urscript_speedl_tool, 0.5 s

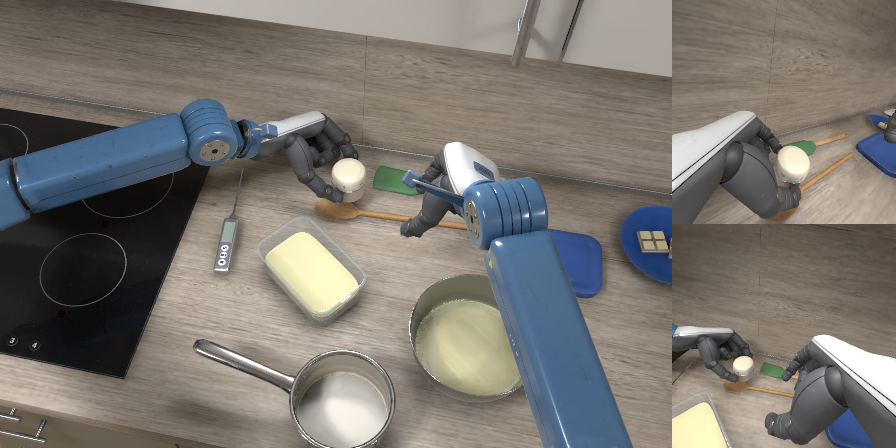R 125 884 640, -40 90 16, 34 -2 94, 41, tips 22 24 177, 22 110 178, 9 62 105, -14 57 94, -30 55 85. L 9 991 777, 62 73 -30, -42 -2 -91, 34, tips 21 -29 176, 21 -105 178, 9 -64 89, -15 -61 79, -31 -59 72. Camera 1056, 0 82 57, 100 0 0

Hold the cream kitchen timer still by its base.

speedl(in_tool([0.000, 0.000, 0.000, 0.00, 0.00, 0.00]), a=5) # right
rq_move(178) # right
set_thumb([0.000, 0.000, 0.000]) # right
set_index([0.000, 0.000, 0.000]) # right
set_middle([0.000, 0.000, 0.000]) # right
set_ring([0.000, 0.000, 0.000]) # right
set_little([0.000, 0.000, 0.000]) # right
speedl(in_tool([0.087, 0.037, 0.086, -0.47, -0.01, 0.48]), a=5) # left
rq_move(219) # left
set_thumb([0.000, 0.000, 0.000]) # left
set_index([0.000, 0.000, 0.000]) # left
set_middle([0.000, 0.000, 0.000]) # left
set_ring([0.000, 0.000, 0.000]) # left
set_little([0.000, 0.000, 0.000]) # left
